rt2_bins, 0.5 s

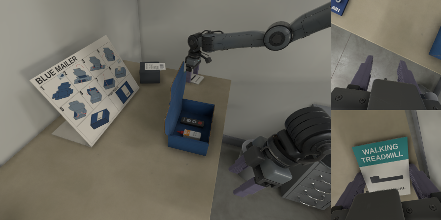R 626 -415 13, 0 0 -100, -29 -96 0, 89. L 426 269 141, 39 6 -92, 18 -98 0, 51. Base. Camera 551 550 582, 17 -73 -66, -97 -25 2

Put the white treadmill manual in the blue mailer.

0 119 136 166 128 128 143 20 128 128 128 128 128 128 116 128 128 128
